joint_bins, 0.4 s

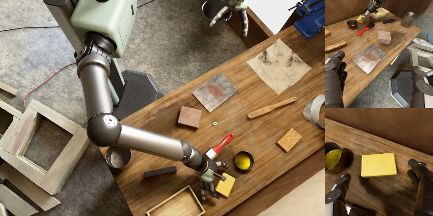R joints -47 125 15 91 -23 -8 -132, 680 -538 58, 64 -17 -75, -26 -97 -1, 115, tips 0 -67 147, 23 66 148, 0 66 148, -23 101 130. L joints 93 45 -69 88 -72 41 148, 570 79 270, -7 -81 -58, -100 6 4, 126, tips 0 76 145, 23 -74 147, 0 -74 147, -23 -74 147. Torso joints 692. Camera 461 -633 1106, -9 32 -94, 97 24 -1

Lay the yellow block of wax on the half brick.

126 129 129 126 129 129 128 244 128 120 125 128 136 126 128 136 126 128 132 125 128 128 128 128 128 128 128 255 128 128 128 128 128 128 128 128 128 128 128 128 128
